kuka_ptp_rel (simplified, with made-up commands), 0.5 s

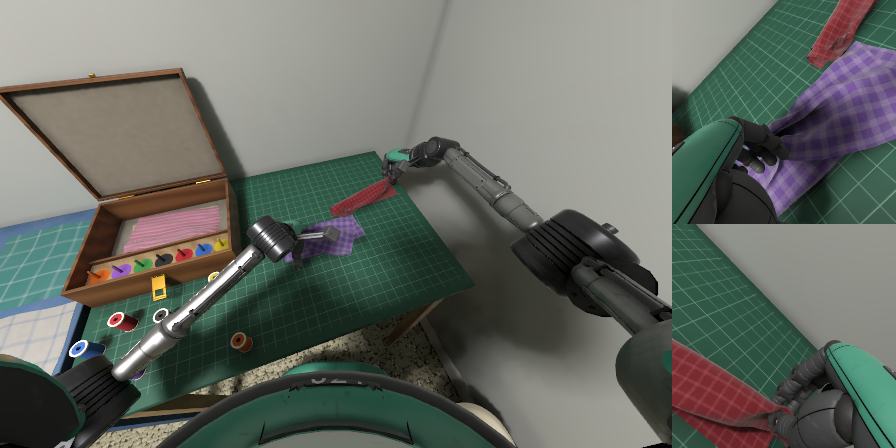R joints 59 24 -50 48 70 -42 -27, 690 -177 53, 13 7 -99, 83 53 14, 0, tips 16 40 124, 21 55 125, 4 54 125, -12 49 122, -27 51 109. L joints 14 28 -39 121 3 -87 52, 411 96 40, -6 -3 -100, -99 -11 6, 65, tips 15 -7 124, 21 -86 126, 4 -89 125, -12 -87 122, -27 -87 110. Torso joints 301. Base. Head 0 48. Camera 108 0 550, 61 0 -79, 0 -100 0

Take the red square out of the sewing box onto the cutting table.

L: PTP_REL {A1 6.59, A2 -5.50, A3 -0.83, A4 -3.95, A5 -1.02, A6 -3.96, A7 -0.99}
L: SET_little({little_x -0.3, little_y -1.3, little_z 0.2})
